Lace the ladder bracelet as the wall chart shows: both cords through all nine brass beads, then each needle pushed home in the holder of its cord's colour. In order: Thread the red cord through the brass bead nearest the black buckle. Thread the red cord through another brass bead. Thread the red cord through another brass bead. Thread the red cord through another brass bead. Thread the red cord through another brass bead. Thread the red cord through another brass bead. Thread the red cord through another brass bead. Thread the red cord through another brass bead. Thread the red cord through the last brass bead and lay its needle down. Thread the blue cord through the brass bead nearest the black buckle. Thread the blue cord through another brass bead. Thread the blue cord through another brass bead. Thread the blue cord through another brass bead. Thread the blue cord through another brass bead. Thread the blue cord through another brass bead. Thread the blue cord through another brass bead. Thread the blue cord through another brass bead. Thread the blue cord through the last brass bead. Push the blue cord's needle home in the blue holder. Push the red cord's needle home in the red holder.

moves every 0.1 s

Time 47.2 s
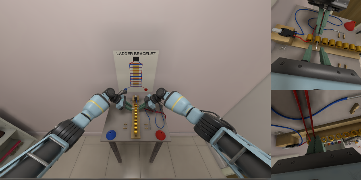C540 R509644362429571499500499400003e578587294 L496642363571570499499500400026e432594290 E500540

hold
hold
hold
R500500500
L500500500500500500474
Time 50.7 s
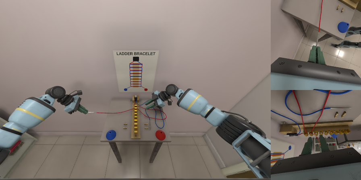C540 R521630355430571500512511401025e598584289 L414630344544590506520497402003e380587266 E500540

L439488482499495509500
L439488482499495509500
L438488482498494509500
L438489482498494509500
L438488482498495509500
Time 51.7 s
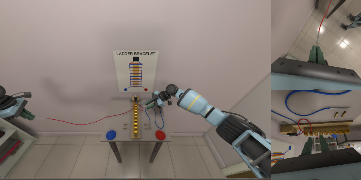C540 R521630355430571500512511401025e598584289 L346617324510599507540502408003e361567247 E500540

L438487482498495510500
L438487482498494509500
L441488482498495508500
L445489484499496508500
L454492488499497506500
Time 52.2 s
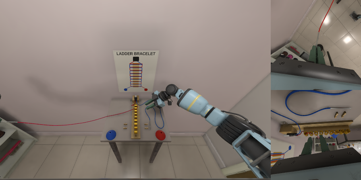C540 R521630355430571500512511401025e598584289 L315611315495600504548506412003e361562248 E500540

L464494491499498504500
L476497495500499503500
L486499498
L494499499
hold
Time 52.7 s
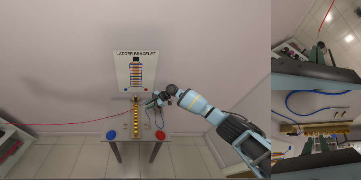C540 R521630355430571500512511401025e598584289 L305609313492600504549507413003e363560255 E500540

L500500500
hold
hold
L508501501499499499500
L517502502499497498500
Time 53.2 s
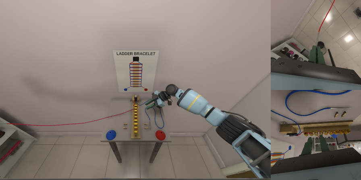C540 R521630355430571500512511401025e598584289 L308610313493600503550506413003e362560254 E500540

L530504503498496496500
L543505503497494495500e494503481
L555507504496493494500e494502481
L563507504496491492500
L566508504495491491500
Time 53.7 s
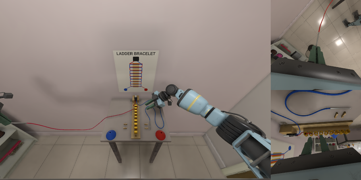C540 R521631355430571500512511401025e598584289 L334613315503600496561495421003e360562245 E500540

L566507504495491492500
L566508505495491492500
R500500500 L566508505496490492500
L566507505496490492500
L565507505496491492500
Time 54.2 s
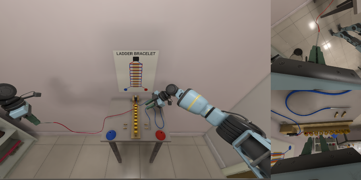C540 R521630355430571500512511401025e598584289 L370617317518598489572480433003e361567245 E500540

L566507506496491492500
L566507506495490492500e510517514
L565507506495491492500e512517515
L566507506496491492500
R500500500500499500500 L565507506496491492500
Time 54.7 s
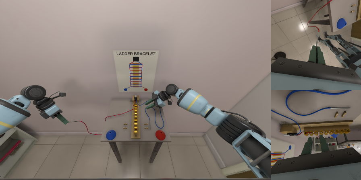C540 R521630356430571500512511401025e598584289 L406621320533593486578464449003e367577252 E500540

R498501499501499500500 L565507506495490492500
R494498498503497500500 L564505509496489492500
R488497497505495500500 L564505513496488491500
R480496495508492500500 L562504518496487490500
R474495493510490500500 L560502523496486489500
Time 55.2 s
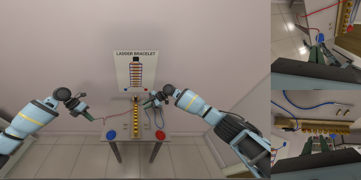C540 R514629354430571500521521405025e596584290 L440623327551585487580447470003e380590263 E500540

R470494492512488500500 L560500527496484488500
R469494492513487500500 L559500529496484489500
R467494492513486500500 L557501528497485490500
R468494492513487500500 L553502525497486490500
R470496492512489500500 L544503519498490492500
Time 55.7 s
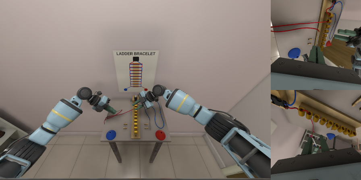C540 R497626349430571500543542420025e588585292 L471624341569572497572431496003e398599273 E500540

R472500493510490500500e485498506 L536505514499493495500
R475504496507493500500 L527506508
R479508498504496500500 L518507504
R483511498502498500500 L510505502
R487511499 L505502501
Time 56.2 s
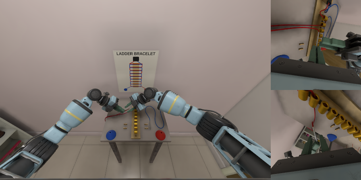C540 R486629347430571500551549429025e580586294 L482626344571570500570429500003e407602277 E500540

R492509500
R495506500
hold
hold
hold
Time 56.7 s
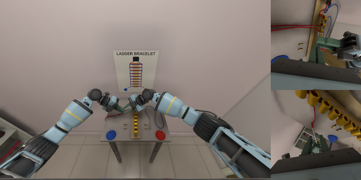C540 R484631348430571500550549429025e577587294 L483626344571570500570429499003e408602277 E500540

hold
R500500500500500500475
hold
hold
hold
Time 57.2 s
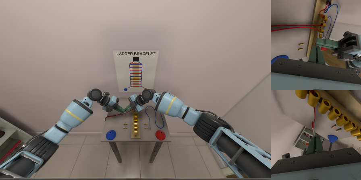C540 R484631348430571500550549429004e577587294 L483627344571570500570429499003e408602277 E500540

hold
hold
hold
hold
L500500500500500500521
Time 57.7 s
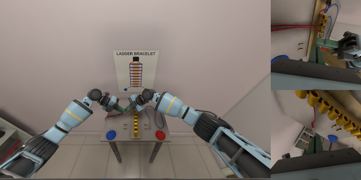C540 R484631348430571500550549429003e577587294 L483627344571570500570429499003e408602277 E500540

hold
hold
hold
hold
L498498500
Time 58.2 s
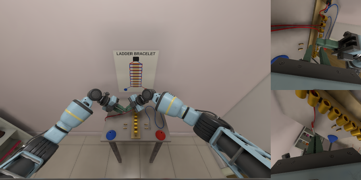C540 R484631348430571500550549429003e577587294 L483626344571570500570429499024e408602277 E500540

L494494500
R500500501506494500500 L492492504
R500500501516483500500 L493493511
R500500500526474500500 L495495517
R501500500533468501500 L498497520
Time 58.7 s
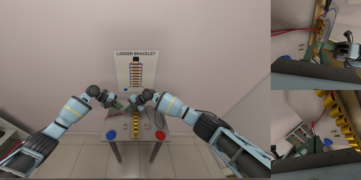C540 R484631348430571500566565463003e577587294 L479623349571570500570429499024e408599279 E500540

R501500500536464500500 L500499518
R500500500537463500500 L502502514
R499500500536464500500e501498501 L503504509
R500501500535466500500 L505505504
R501500501529471500500 L506505501
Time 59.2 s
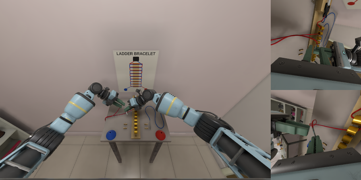C540 R484632348429571501560560553003e578587293 L481625355571570499570429499024e412597284 E500540

R500500500521479500500 L505505500
R500499500513488500500 L503504500
R500500500505495500500
hold
hold
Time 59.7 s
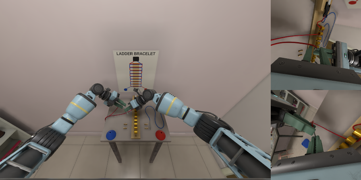C540 R484631348429570500550550570003e578588293 L482626355571570500570429499024e413597284 E500540

hold
hold
hold
L500500500500500500476
hold
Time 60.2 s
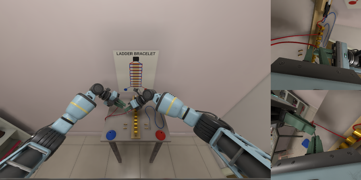C540 R484631348429570500550550570003e578588293 L482626355571570500570429499013e413597284 E500540

hold
hold
hold
hold
hold
hold
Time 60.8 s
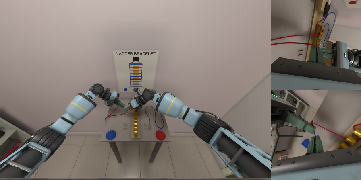C540 R484632348429570500550551570003e578588293 L482626355571570500570429499003e413597284 E500540

R500500500500500500523
hold
hold
hold
R501499500
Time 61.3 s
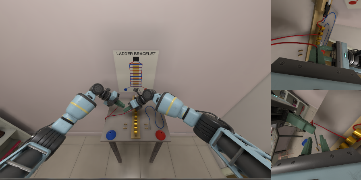C540 R484631348429570500550551570026e578588293 L482626355571570500570429499003e413597284 E500540

R503497500 L500500500499499500500
R505495500501499500500 L499500500498498500500
R511494501503497500500 L499501500496496500500
R517494503506494500500 L498503501492492500500
R524496506510490500500 L498506501487486500500
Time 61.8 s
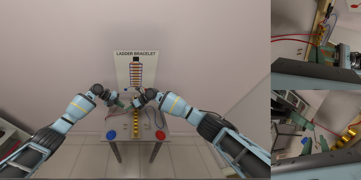C540 R489629348429570500547547575026e582587293 L482627355571570500570429509003e414598284 E500540

R529499508514486500500 L497507501482482500500
R532504508517483500500 L497508501479479500500
R531508509518481500500 L497509501477477500500e500500499
R527514508517482499500 L497511500476476500500e500501499
R522517507515485500500 L497511501476476501500
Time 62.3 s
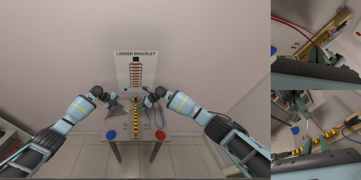C540 R504632353429571500520521596026e588587291 L480631355571570500556444561003e414599283 E500540

R518520504512488500500 L499513501476477501500
R514520504510490500500 L500513501477477500500
R511519503508492500500 L501514501477476500500
R508516502507494500500e500503499 L501514502477476500500
R505511502505496500500 L501511502480480500500
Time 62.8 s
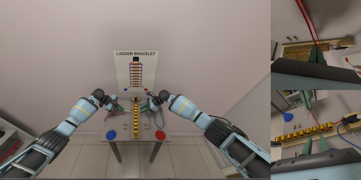C540 R512642355429570500503503600026e589591289 L480639356571571500520480596003e417600283 E500540

R503507501503497500500 L501510501483483500500
R501503500 L500507501488488500500
L500505501493492500500
hold
L500501499499499500500
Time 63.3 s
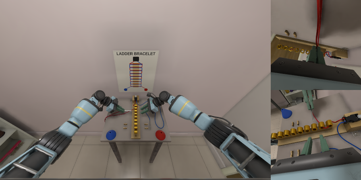C540 R513644355429570500500500600026e588591289 L480642356571570500500500600003e419601282 E500540

hold
L500500500
hold
hold
L501500500
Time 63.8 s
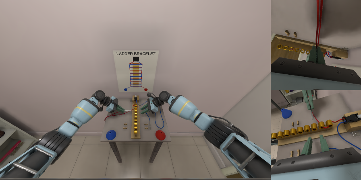C540 R513644355429570500500500600026e588591289 L480642356571570500500500600003e419601282 E500540

R499500500 L502500500
R497500500 L505500500
R496500500 L508500500
R495500500 L511500500
R495500500 L513500500
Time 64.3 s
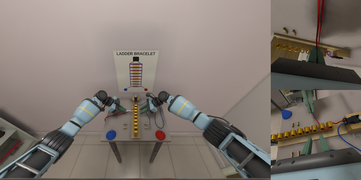C540 R511644355429570500500501600026e587591289 L484642356571570499500500600003e421601283 E500540

R496500500 L514500500
R497500501 L515500500
L516500500
R499500500 L516499500
L516499500
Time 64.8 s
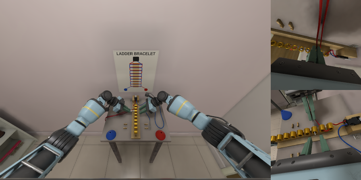C540 R510644355429570500500500600026e586591289 L493642356571570500500500600003e426602284 E500540

L515500500
L511500500
L507500500
L504500500
hold
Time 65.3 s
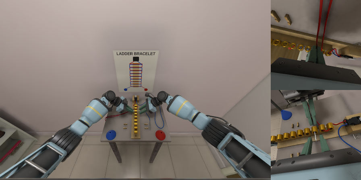C540 R510644355429570500500500600026e586591289 L497642356571571499500500600003e429601285 E500540

hold
hold
hold
R500500500500500499474
hold
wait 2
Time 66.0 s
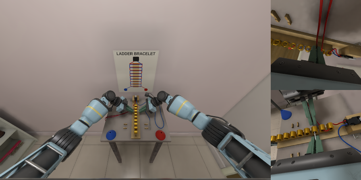C540 R510644355430571500500500600003e586591289 L497642356571570499500501600003e429601285 E500540

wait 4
L500500501500500500522
hold
L500500500
hold
R502500500 L499499500
